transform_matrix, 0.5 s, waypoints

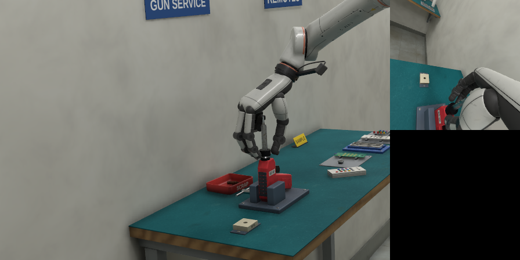R 583 -2 932, 1 -1 -100, 55 83 -1, 34, tips 22 39 176, 34 94 178, 9 94 177, -14 57 94, -30 55 85. Base. Camera -253 1314 1305, 62 -76 -20, -78 -62 -7
matrix: -0.833 0.553 0.006 0.583 0.553 0.833 -0.011 -0.002 -0.011 -0.006 -1.000 0.932; gripper: 0.034; thumb: 0.022 0.039 0.176; index: 0.034 0.094 0.178; middle: 0.009 0.094 0.177; ring: -0.014 0.057 0.094; little: -0.030 0.055 0.085
base: 0.000 0.000 0.000

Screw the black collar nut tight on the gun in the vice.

matrix: -0.973 -0.232 -0.008 0.583 -0.232 0.973 -0.005 -0.002 0.009 -0.003 -1.000 0.931
